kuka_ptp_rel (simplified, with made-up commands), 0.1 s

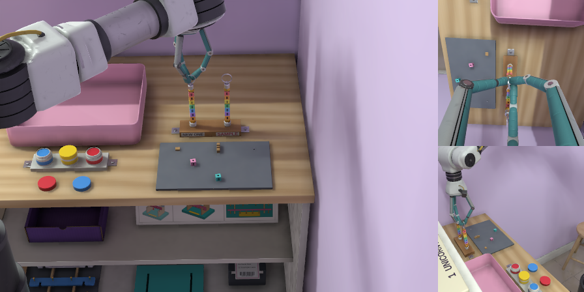R joints 89 11 -112 73 96 -69 49, 654 -8 171, 0 0 -100, 98 20 0, 1, tips 0 -8 199, 5 0 198, -2 7 198. Torso joints 499. Base. Camera -436 -1002 1231, 58 48 -66, 63 -78 -2

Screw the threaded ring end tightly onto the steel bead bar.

PTP_REL {A1 0.34, A2 -0.12, A3 -0.66, A4 -0.15, A5 0.71, A6 0.47, A7 11.85}
GRIP(2.6)
SET_index({index_x 1.2, index_y 1.1, index_z 0.1})
